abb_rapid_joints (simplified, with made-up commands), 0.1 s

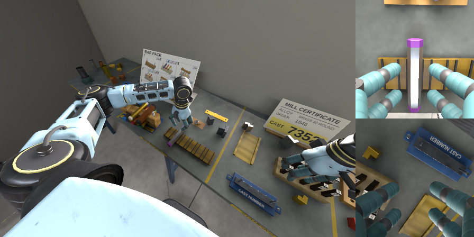R joints 91 66 -86 122 93 -94 -58, 401 -240 181, 0 0 -100, -40 91 0, 35, tips 18 -26 131, 19 25 131, -19 25 131, -19 -25 131. L joints 67 51 -73 107 76 -93 136, 456 204 93, 0 0 -100, -13 -99 0, 32, tips 19 24 131, 19 -24 131, -19 -24 131, -19 24 131. Torso joints 733. Base. Head 29 50. Camera 121 37 579, 56 31 -76, 48 -88 0
T_ROB_R: MoveAbsJ [91.4,66.2,-85.7,122.4,93.3,-94.5,-57.5], v10, fine, tool0;
T_ROB_R: g_MoveTo 34.6;
T_ROB_R: Set_thumb [18.2,-25.6,130.8];
T_ROB_R: Set_index [18.6,25.2,131.3];
T_ROB_R: Set_middle [-18.6,25.2,131.0];
T_ROB_R: Set_ring [-18.6,-25.1,130.5];
T_ROB_L: MoveAbsJ [67.3,51.2,-73.1,107.4,76.1,-93.2,136.4], v10, fine, tool0;
T_ROB_L: g_MoveTo 31.6;
T_ROB_L: Set_thumb [18.6,23.8,130.7];
T_ROB_L: Set_index [18.6,-24.0,131.3];
T_ROB_L: Set_middle [-18.6,-23.9,130.8];
T_ROB_L: Set_ring [-18.6,23.9,131.1];
Set_torso [733.1];
Set_base [0.0,0.0,0.0];
Set_head [28.9,49.7];

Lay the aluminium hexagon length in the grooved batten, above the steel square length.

T_ROB_R: g_MoveTo 34.3;
T_ROB_R: Set_thumb [18.2,-25.7,130.7];
T_ROB_R: Set_index [18.6,25.1,131.4];
T_ROB_R: Set_middle [-18.6,24.7,131.2];
T_ROB_R: Set_ring [-18.6,-25.2,130.5];
T_ROB_L: MoveAbsJ [65.9,52.5,-77.3,111.5,71.8,-91.6,140.2], v200, fine, tool0;
T_ROB_L: g_MoveTo 31.7;
T_ROB_L: Set_thumb [18.6,23.5,130.6];
T_ROB_L: Set_index [18.6,-23.6,130.9];
T_ROB_L: Set_middle [-18.6,-23.4,130.7];
T_ROB_L: Set_ring [-18.6,23.3,131.4];
Set_base [-0.1,0.0,0.0];
